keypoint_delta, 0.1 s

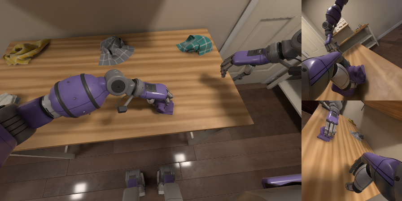R 335 419 329, 0 100 -1, -87 0 49, 29, tips 15 25 124, 21 69 125, 4 69 125, -12 70 121. L 49 477 227, 29 96 3, -95 29 -9, 18, tips 15 -28 124, 21 -59 126, 4 -64 125, -13 -56 121. Base. Head -6 63. Camera 1301, 0 89 45, 100 0 0

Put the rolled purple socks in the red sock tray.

R500500500504500498496500502t500500500m500501500 L493503499518496502508495501t500498500i500502499m500500500r500501500 B500500500 E500499
